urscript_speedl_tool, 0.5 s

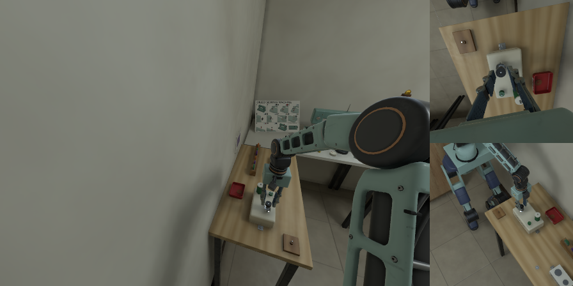R 238 581 470, 0 100 1, -97 0 22, 35. Camera 703, 0 52 86, 100 0 0

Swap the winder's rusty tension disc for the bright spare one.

speedl(in_tool([0.000, -0.001, -0.001, 0.00, 0.00, -2.10]), a=5)
rq_move(191)
